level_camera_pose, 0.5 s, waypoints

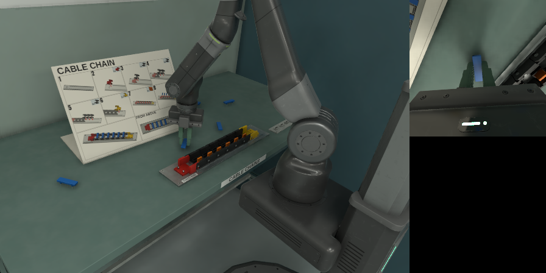R -24 570 906, 0 100 0, 99 0 -13, 15. Base. Camera 593, 4 52 86, 100 -8 0
R494643477500600500599500487015 B500500500

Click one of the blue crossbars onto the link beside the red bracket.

R498630467501600498598500521000
